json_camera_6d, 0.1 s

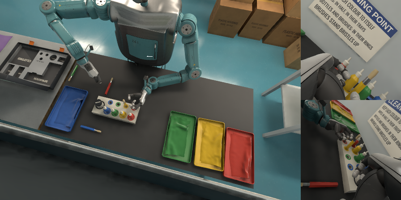R -341 -137 1001, -1 39 92, 59 74 -31, 34, tips 16 12 114, 16 79 111, 6 44 75. L -141 17 987, -96 25 -9, -26 -87 41, 21, tips 17 -22 106, 17 -71 108, 6 -44 74. Base. Camera 1003, 2 -38 -92
{"right": {"position": [-0.341, -0.137, 1.001], "rotation": [0.805, -0.544, 0.238, 0.594, 0.744, -0.307], "gripper": 0.034, "thumb": [0.016, 0.012, 0.114], "index": [0.016, 0.079, 0.111], "middle": [0.006, 0.044, 0.075]}, "left": {"position": [-0.141, 0.017, 0.987], "rotation": [-0.023, -0.419, -0.907, -0.262, -0.873, 0.410], "gripper": 0.021, "thumb": [0.017, -0.022, 0.106], "index": [0.017, -0.071, 0.108], "middle": [0.006, -0.044, 0.074]}, "base": [0.000, 0.000, 0.000]}

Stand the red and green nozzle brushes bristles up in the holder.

{"right": {"position": [-0.365, -0.136, 1.008], "rotation": [0.871, -0.449, 0.199, 0.491, 0.804, -0.334], "gripper": 0.021, "thumb": [0.017, 0.023, 0.106], "index": [0.017, 0.069, 0.108], "middle": [0.006, 0.044, 0.075]}, "left": {"position": [-0.130, -0.003, 0.990], "rotation": [-0.042, -0.455, -0.889, -0.185, -0.871, 0.455], "gripper": 0.021, "thumb": [0.017, -0.022, 0.106], "index": [0.017, -0.072, 0.108], "middle": [0.006, -0.044, 0.074]}, "base": [0.000, 0.000, 0.000]}
